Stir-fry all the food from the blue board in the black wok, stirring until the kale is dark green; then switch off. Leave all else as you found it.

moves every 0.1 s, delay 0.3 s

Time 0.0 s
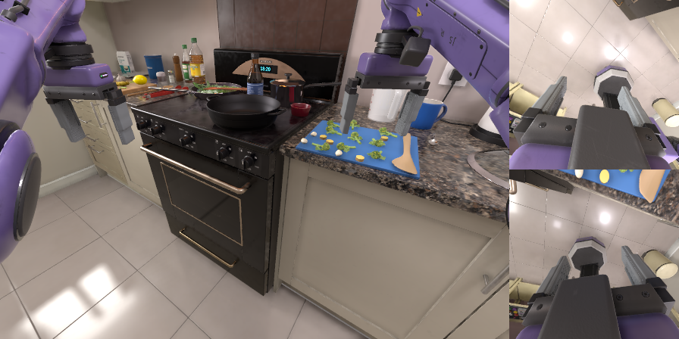C532 R555542348501600500600499490094e560527275 L425545347500600500599500490094e452519273 E506532

hold
R500499500 L500499500
R500495500e500495500 L500495500e500495500
R500490500e500490500 L500490500e500490500
R500483500e500482499 L500483500e500483500
R500477500e500477500 L500477500e501477500
R500471500e500474501 L500471500e500472500
R500466500e499474505 L500466500e498469500
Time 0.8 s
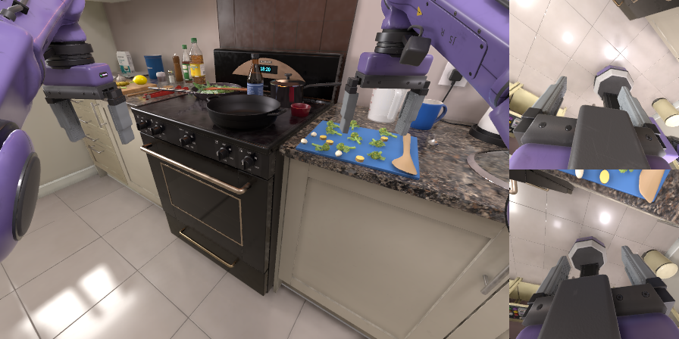C532 R555541348501600500600499490094e560526275 L425545347500600500599500490094e452518273 E506532

R500464500e499475507 L500464500e496468500
R500464500e499476507 L500464500e496468500
R500466500e499474505 L500466499e498469500
R500469500e500471501 L500469499e500470500
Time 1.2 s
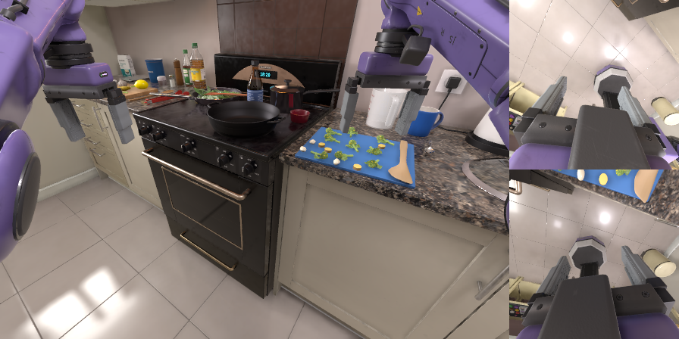C532 R555541348501600500600499490094e560526276 L425545347500600500599500490094e452517273 E506532

R500470500e500471501 L500470500e500470500
R500471500e500469499 L500471500e501470500
R500469500e500470500 L500470500e500470500
R500468500e499471501 L500469500e500470500
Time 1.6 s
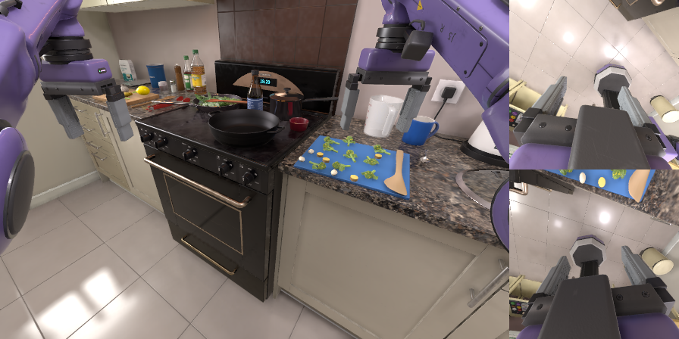C532 R555540348501600500600499490094e560527277 L425544347500600500599500490094e451517273 E506532

R500469500e500470500 L500469500e500470500
R500470500e500469499 L500470500e500470500
R500470500e500469500 L500470500e500470500
R500469500e500470501 L500469500e500469500
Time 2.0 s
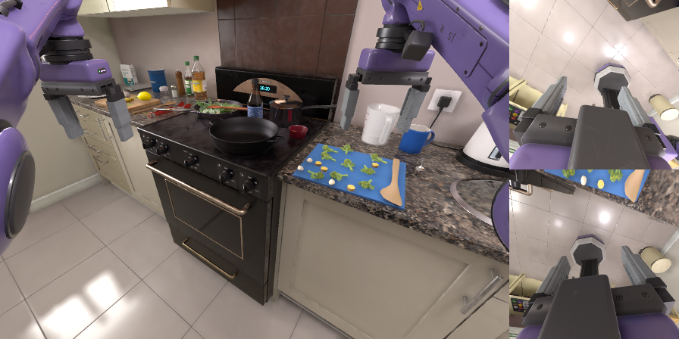C532 R555540348501600500600499490094e560527277 L425544347500600500599500490094e451517273 E506532

R500468500e500471501 L500468500e500469500
R500470500e500468499 L500470500e501469500
R500469500e500469500 L500469500e500469500
R500470500e500468499 L500470500e500469500
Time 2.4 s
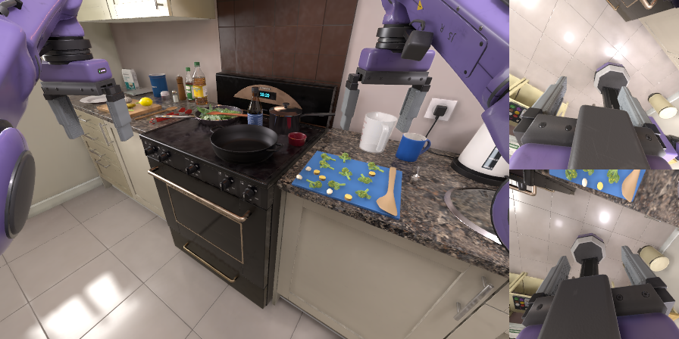C532 R555540348501600500600499490094e560527277 L425544347500600500599500490094e451517273 E506532

R500469500e500470500 L500469500e500469500
R500469500e500470500 L500469500e500469500
R500469500e500469500 L500469500e500469500
R500469500e500469500 L500469500e500469500
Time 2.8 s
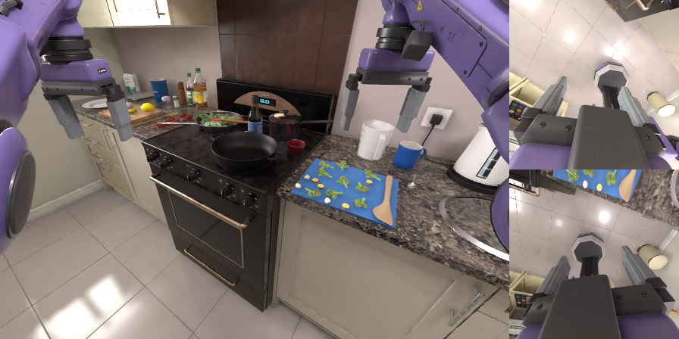C532 R555540348501600500600499490094e560527277 L425544347500600500599500490094e451517273 E506532

R500470500e500468499 L500470500e501469500
R500472500e501465496 L500473499e503469499
R500477500e501463492 L500477499e505471499
R500483500e501471493 L500483499e504478499
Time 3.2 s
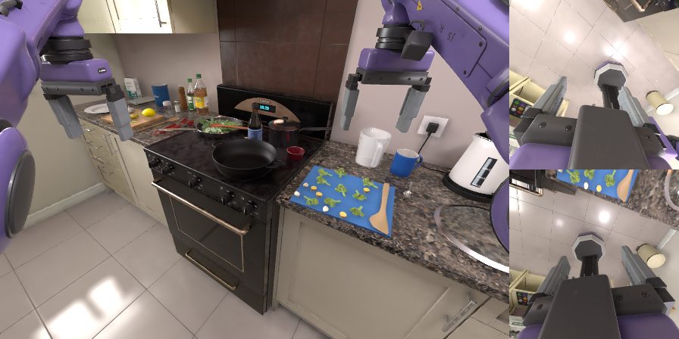C532 R555540348501600500600499490094e560527277 L425544347500600500599500490094e451517273 E506532

R500489500e501481495 L500489500e503486500
Re501492498 Le501494500
hold
R500499500
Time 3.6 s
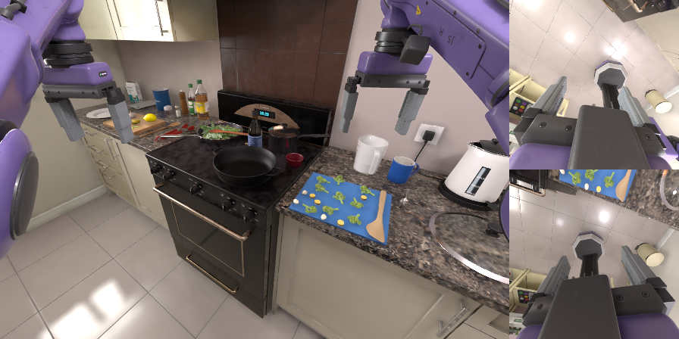C532 R555541349501600500600499491094e560526275 L425545347500600500599500490094e452518273 E506532

hold
L500499499
hold
hold
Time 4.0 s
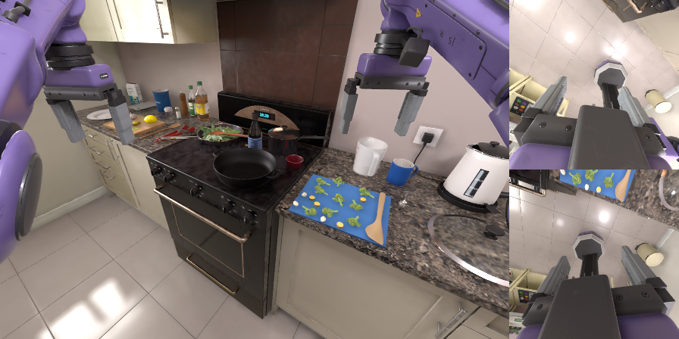C532 R555542348501600500600499490094e561527275 L425546347500600500599500490094e453519273 E506532

R501501500
R504503500499499498500
R509507499498499496500
R516512498496498493500
R522517497494496491500e507501501
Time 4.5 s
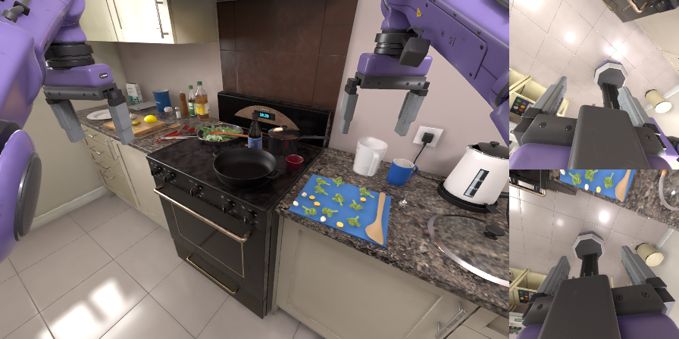C532 R555542348501600500600499491094e561527275 L425545347500600500599500490094e453519273 E506532

R529522496491494488500e510503502
R534526495489492485500e513503503
R540529495487490482500e515503502
R543530493486487480500e517503502
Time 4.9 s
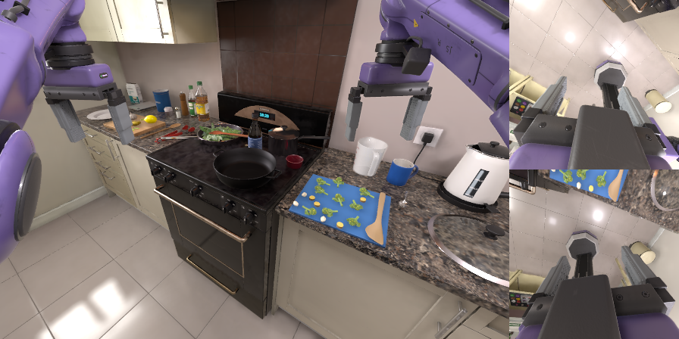C532 R561546348509599495599491494094e562527275 L425545347500600500599500490094e453519273 E506532

R547531492484485478500e521504501
R549533491483482477500e527505501
R552539491482479479500e538508500
R551548488483479485500e553513498
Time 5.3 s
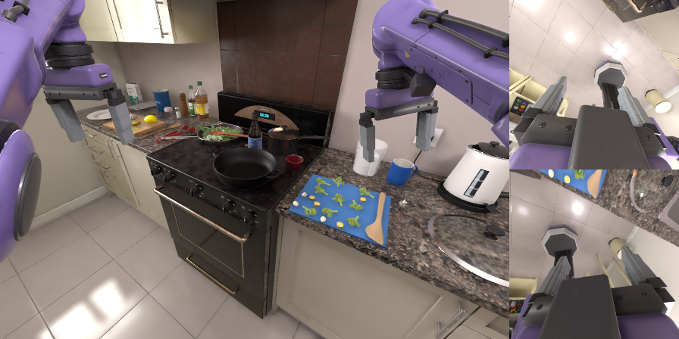C532 R573555346529594483596472508094e567527275 L425545347500600500599500490094e452519273 E506532

R546556484486482494500e565520495
R537561478490488504500e574527490
R528562472494495512500e576533484
R520559466498500518500e577539478
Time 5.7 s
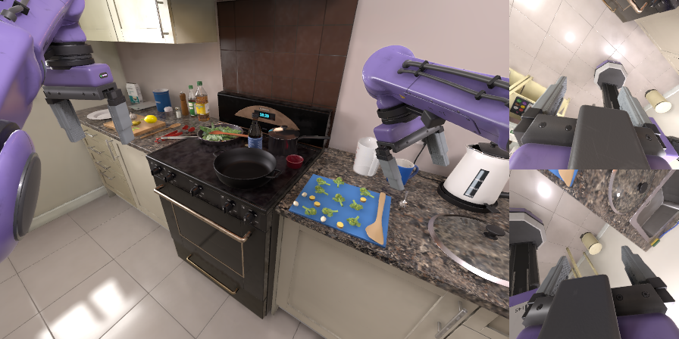C532 R588568343549584475585460533094e581531275 L425545347500600500599500490094e453519273 E506532

R514553461501504520500e574543471
R510545458504506521500e569545464
R509537457506508520500e563548459
R508530456508510518500e556549454
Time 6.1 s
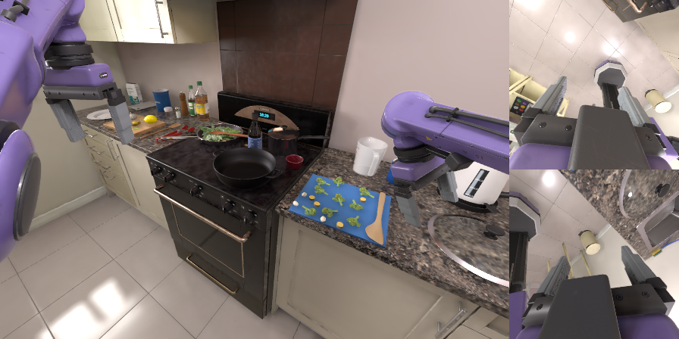C532 R595586334538589473589474538094e603541270 L425545347500600500599500490094e452519273 E506532

R508523456509511516500e548549451
R509518457510512513500e540547449
R510514458511513511500e533545447
R510511460511513509500e526542448
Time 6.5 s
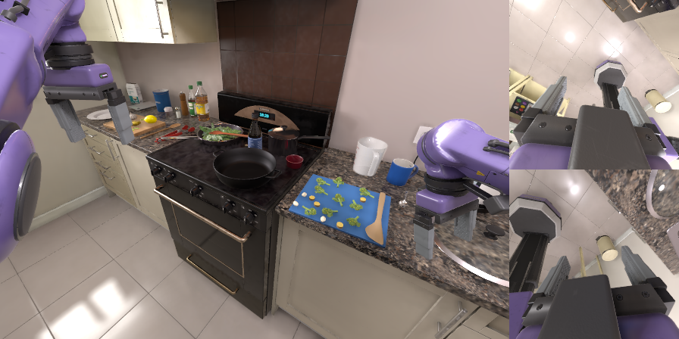C532 R598597321518596478595489529094e621556257 L425545347500600500599500490094e452519273 E506532

R509508462511513508500e519537450
R509506465510513506500e514533453
R508504469509512505500 L500500500
R507504473507511503500
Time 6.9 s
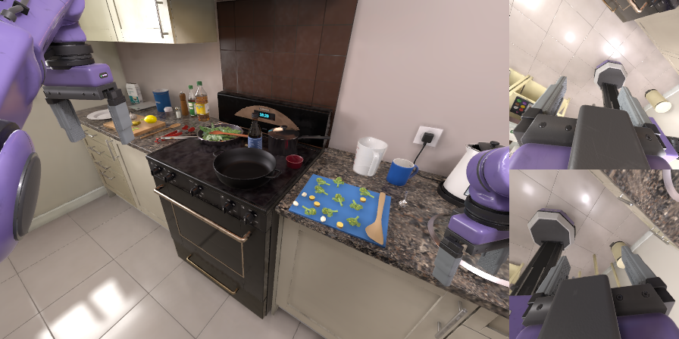C532 R601601309506599488599496516094e630569241 L425545347500600500599500490094e452519273 E506532

R506503477506510502500
R505502482504508501500
R503501487503506501500
hold
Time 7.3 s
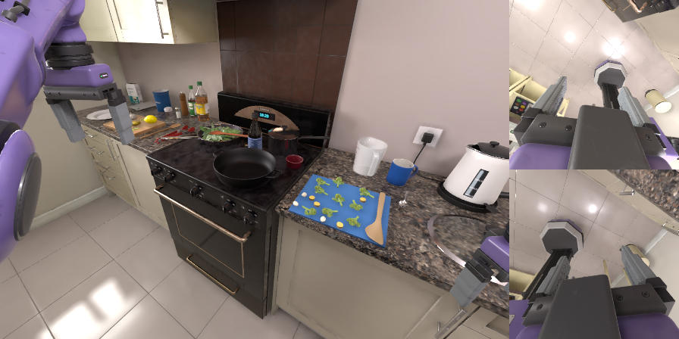C532 R604602301501600497600499504094e633577229 L425545347500600500599500490094e452519273 E506532

hold
hold
hold
hold
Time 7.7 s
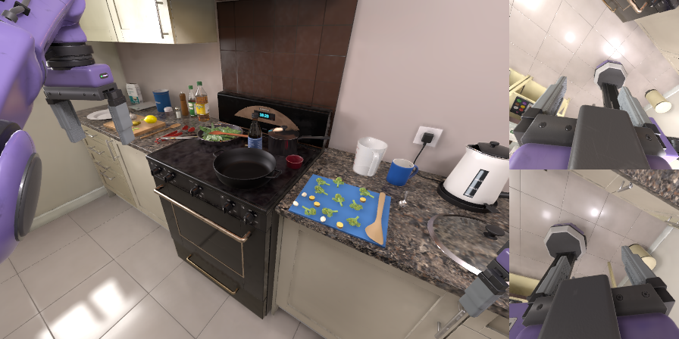C532 R604602297500600500600500499094e633579225 L425545347500600500599500490094e452519273 E506532

L501502501
L505507503499500499500
L511515507498500497500
L518525511496500496500
L527535515494500494500
R500500500 L536547517493499492500e501510515
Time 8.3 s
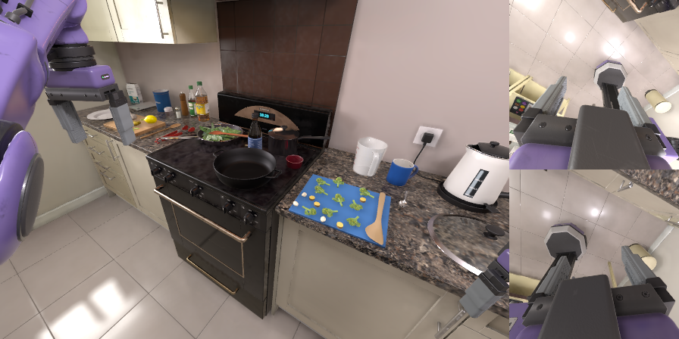C532 R604602297500600500600500498094e633579225 L426547348501600499599499490094e453519274 E506532

L545558518491498490500e501512518
L553568517489498488500e502514520
L562578513486497487500e503518524
L572586507483497486500e505521526
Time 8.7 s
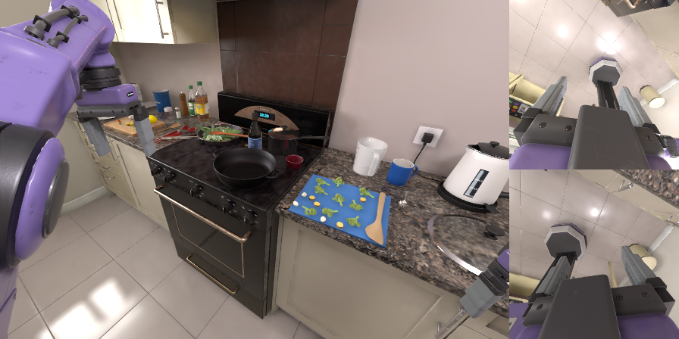C532 R604602297500600500600500499094e633579225 L435559353508599493599492491094e453521278 E506532

L581596497479495485500e505526529
L588605484474494484500e506531532
L594614466468492485500e505539536
L597618446461491486500e505547539
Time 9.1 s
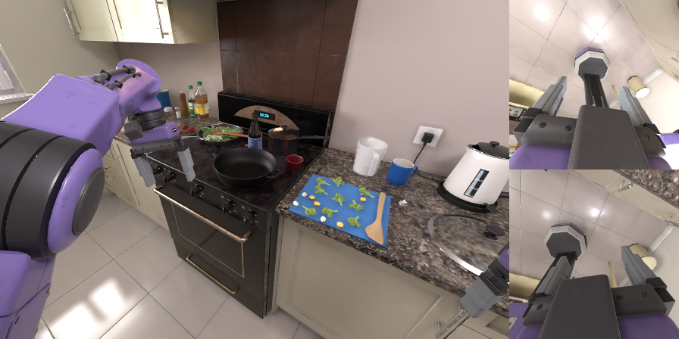C532 R605602297500600500600500498094e633579225 L455583356521595477597477497094e455527285 E506532

L600616426455490487500e504555539
L603606406450490488500e504561538
L605590389446489489500e503567535
L605569375443490491500e502572531
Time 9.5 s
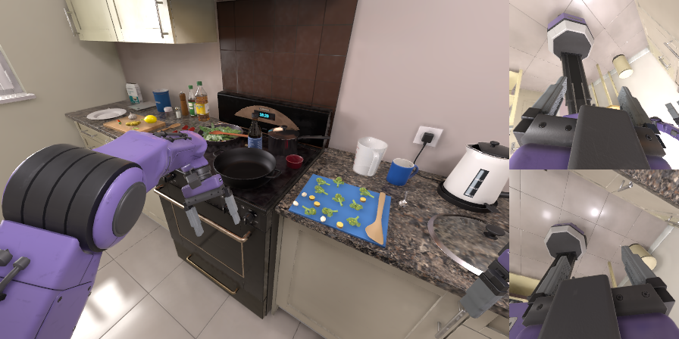C532 R604602297500600500600500498094e633579225 L483618344537577448593465515094e456540296 E506532

L603543366439491493500e501576525
L597517365437492495500e501579519
L583497375436493497500e498582514
L566486393437493499500e496584506
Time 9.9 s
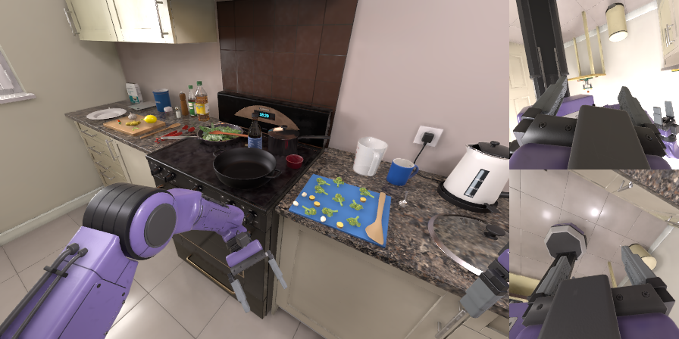C532 R604602297500600500600500498094e633579225 L514643309550534420586473543094e458561306 E506532

L551480411437493501500e493588499
L541476428438493502500e490589492
L535472442437494502500e488589484
L530468455437495502500e487589475
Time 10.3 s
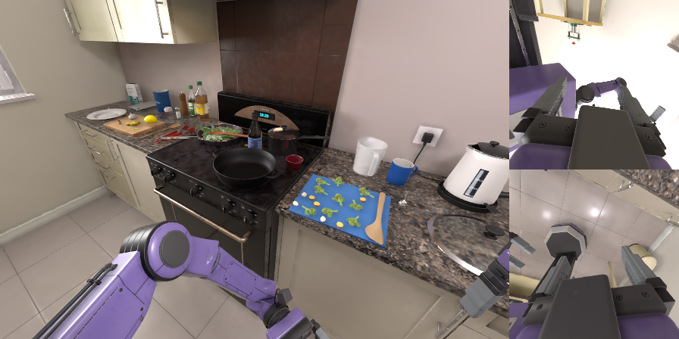C532 R604603297500600500600500498094e633579225 L537642275556479420583505556094e457585309 E506532

L526467468437497501500e486585467
L521468481437498500500e485581459
L516471492438498499500e485576452
L512477503439498498500e484570447
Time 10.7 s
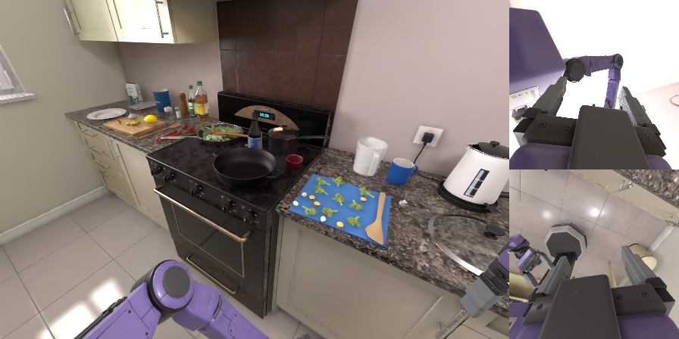C532 R604602297500600500600500498094e633579225 L547633259560437451579541545094e454611304 E506532

L508484511440498497500e484564442
L504492518442499496500e483558438
R500500500 L500500523444498495500e483551434
L495509525446498494500e483543432
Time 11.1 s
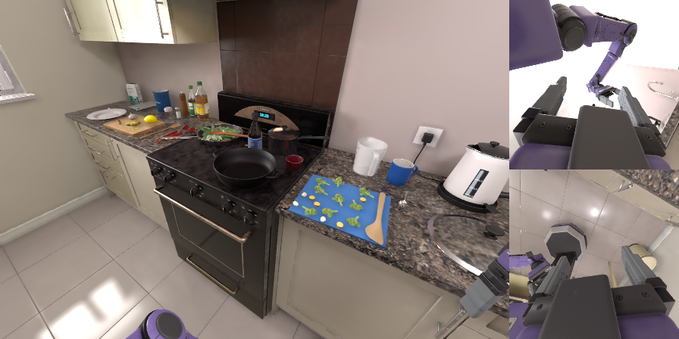C532 R605602297500600500600500498094e633579225 L552625257560420498580559514094e450633289 E506532

L491517526448497493500e483536431
L488524524451496492500e484529432
L485530522454495492500e484523433
L482534519457495492500e485518435
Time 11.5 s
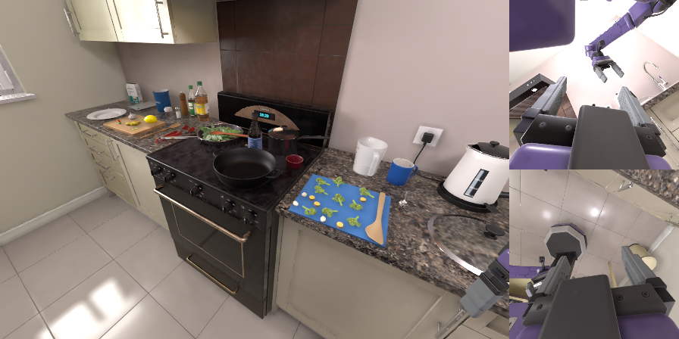C532 R605602297500600500600500498094e633579225 L551625264555429543583553483094e444647270 E506532

L481537515460494492500e485512437
L479539511463494492500e486508441
L479539508466493493500e487503444
L479538504469493493500e488500449
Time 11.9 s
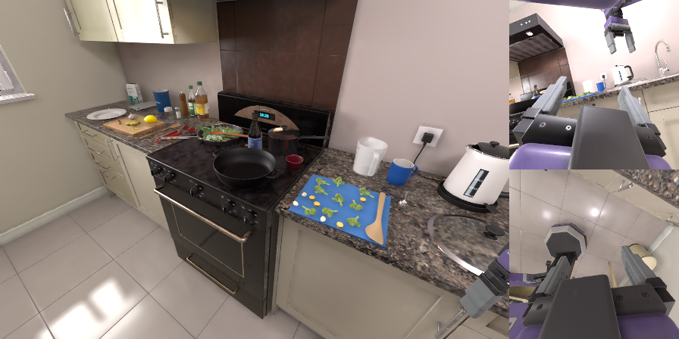C532 R605602297500600500600500498094e633579225 L547634271547452574588534466094e440653251 E506532

L479536501472493494500e489498454
L480534499476494495500e490497459
L481531497479494495500e491496464
L484527496482495496500e493495470
